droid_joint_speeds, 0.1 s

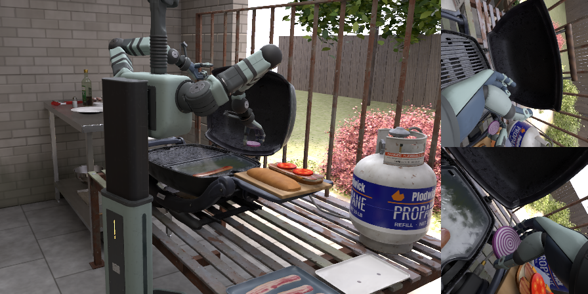R joints 127 27 48 131 59 26 13, 450 -156 364, 0 1 -100, 99 -11 0, 69, tips 13 -3 105, 18 78 106, 4 78 105, -10 74 102. L joints 148 55 75 140 60 12 113, 466 114 659, 68 -73 1, -48 -43 77, 39, tips 12 -4 104, 13 -74 105, 6 -37 62, -8 -34 55. Torso joints 781. Base. Camera -977 -1228 772, 73 64 -24, 66 -75 2

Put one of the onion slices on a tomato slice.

[0.01, -0.01, 0.00, 0.01, 0.01, 0.00, 0.02, 0.33, 0.000, 0.000, 0.000, 0.000, 0.000, 0.000, 0.000, 0.000, 0.000, 0.000, 0.000, 0.000, 0.01, 0.01, 0.00, 0.01, 0.01, -0.01, 0.01, 0.51, 0.000, 0.000, 0.000, 0.000, 0.000, 0.000, 0.000, 0.000, 0.000, 0.000, 0.000, 0.000, 0.000, -0.082, -0.226, -0.26]
